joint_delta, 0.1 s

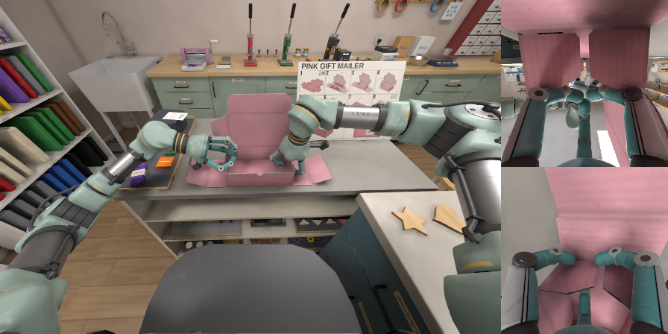R joints 98 33 -99 105 -127 95 74, 540 -135 867, 26 1 -97, -85 49 -22, 32, tips 0 -23 133, 21 13 131, -21 12 133. L joints 54 40 -46 100 -84 69 51, 507 45 940, 3 -95 -32, 88 18 -44, 5, tips 0 11 133, 8 -6 132, -9 -6 133. Torso joints 255. Base. Head 0 45. Camera 105 0 1293, 71 0 -71, 0 -100 0

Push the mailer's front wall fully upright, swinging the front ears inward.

R531510509521519526494511t500497500i509506503m499501500 L482498503499505492488510t500502501i515503504m500500500 B500500500
